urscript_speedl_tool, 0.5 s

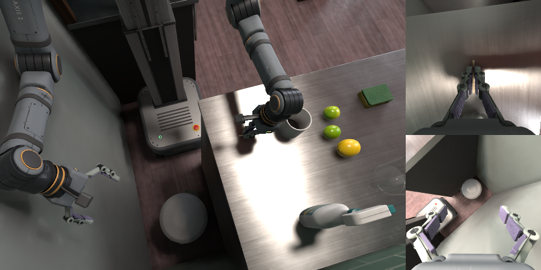R -252 664 41, 39 90 -19, -47 2 -88, 106. L 155 792 265, -25 97 -4, -18 -1 98, 3. Camera 1723, 0 95 31, 100 0 0

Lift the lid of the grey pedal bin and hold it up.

speedl(in_tool([0.017, -0.061, 0.115, -0.31, 0.39, -0.59]), a=5) # right
rq_move(98) # right
speedl(in_tool([0.092, 0.006, -0.065, 0.12, 0.39, 0.05]), a=5) # left
rq_move(255) # left
